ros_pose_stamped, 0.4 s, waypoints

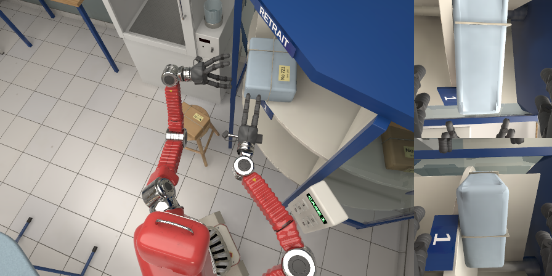R 480 352 1326, 57 82 0, 0 0 100, 126, tips 18 -74 147, 18 74 146, -18 73 147, -18 -74 147. L 476 542 1323, 89 -44 8, -7 4 100, 126, tips 18 74 147, 18 -74 147, -18 -74 147, -18 74 147. Camera 169 -59 2206, 12 39 -91, 91 -41 -6
right_pose: {position: {x: 0.4802, y: 0.3524, z: 1.3258}, orientation: {x: 0.213, y: 0.675, z: 0.674, w: 0.213}}
right_gripper: {position: 0.1261}
right_thumb: {thumb_x: 0.0184, thumb_y: -0.0740, thumb_z: 0.1467}
right_index: {index_x: 0.0184, index_y: 0.0743, index_z: 0.1465}
right_middle: {middle_x: -0.0184, middle_y: 0.0735, middle_z: 0.1465}
right_ring: {ring_x: -0.0184, ring_y: -0.0738, ring_z: 0.1467}
left_pose: {position: {x: 0.4765, y: 0.5422, z: 1.3232}, orientation: {x: 0.574, y: 0.358, z: 0.386, w: 0.627}}
left_gripper: {position: 0.1261}
left_thumb: {thumb_x: 0.0184, thumb_y: 0.0738, thumb_z: 0.1468}
left_index: {index_x: 0.0184, index_y: -0.0738, index_z: 0.1470}
left_middle: {middle_x: -0.0184, middle_y: -0.0740, middle_z: 0.1465}
left_ring: {ring_x: -0.0184, ring_y: 0.0741, ring_z: 0.1469}

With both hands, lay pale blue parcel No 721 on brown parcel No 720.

right_pose: {position: {x: 0.4954, y: 0.3803, z: 1.3242}, orientation: {x: 0.213, y: 0.675, z: 0.674, w: 0.213}}
right_gripper: {position: 0.1190}
right_thumb: {thumb_x: 0.0184, thumb_y: -0.0672, thumb_z: 0.1469}
right_index: {index_x: 0.0184, index_y: 0.0658, index_z: 0.1468}
right_middle: {middle_x: -0.0184, middle_y: 0.0650, middle_z: 0.1468}
right_ring: {ring_x: -0.0184, ring_y: -0.0669, ring_z: 0.1470}
left_thumb: {thumb_x: 0.0184, thumb_y: 0.0737, thumb_z: 0.1469}
left_index: {index_x: 0.0184, index_y: -0.0730, index_z: 0.1470}
left_middle: {middle_x: -0.0184, middle_y: -0.0745, middle_z: 0.1466}
left_ring: {ring_x: -0.0184, ring_y: 0.0740, ring_z: 0.1470}
